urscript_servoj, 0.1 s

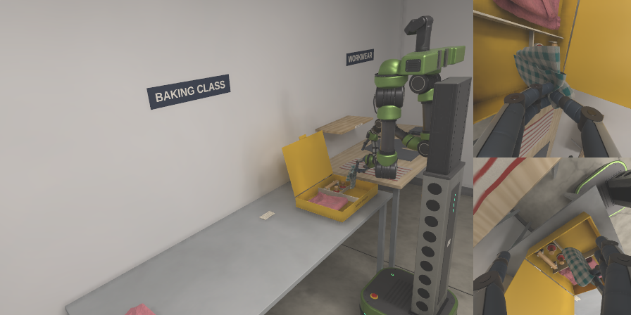R joints 15 -16 128 -2 -69 -160, 426 -294 265, 13 15 -98, -86 52 -3, 126, tips 0 -75 145, 12 74 146, -12 74 147. L joints -71 -6 88 -93 -71 -76, 406 -101 206, 77 -6 -64, 64 8 76, 0, tips 0 5 145, 12 -6 148, -12 -6 147. Torso joints 817. Base. Camera -573 1759 1040, 73 -61 -32, -67 -74 -10
servoj([0.2690, -0.2768, 2.2337, -0.0366, -1.2066, -2.7987]) # right
rq_move(0) # right
set_thumb([0.000, -0.075, 0.145]) # right
set_index([0.012, 0.074, 0.146]) # right
set_middle([-0.012, 0.074, 0.147]) # right
servoj([-1.2381, -0.1058, 1.5315, -1.6201, -1.2438, -1.3182]) # left
rq_move(255) # left
set_thumb([0.000, 0.005, 0.145]) # left
set_index([0.012, -0.006, 0.148]) # left
set_middle([-0.012, -0.006, 0.147]) # left
set_torso([0.817])
set_base([0.000, 0.000, 0.0000])

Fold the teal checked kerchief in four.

servoj([-1.2488, -0.0727, 1.4406, -1.6315, -1.2744, -1.2995]) # left
set_thumb([0.000, -0.018, 0.131]) # left
set_index([0.012, 0.015, 0.136]) # left
set_middle([-0.012, 0.013, 0.137]) # left
